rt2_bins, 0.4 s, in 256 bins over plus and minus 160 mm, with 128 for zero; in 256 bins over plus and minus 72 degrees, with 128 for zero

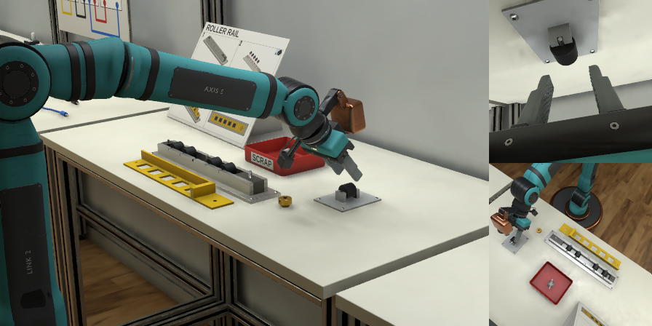R 626 -374 65, 56 -33 -76, 51 86 0, 44. Camera -916 -833 602, 87 39 -31, 40 -92 -3

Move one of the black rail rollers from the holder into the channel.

0 128 128 108 128 128 128 152
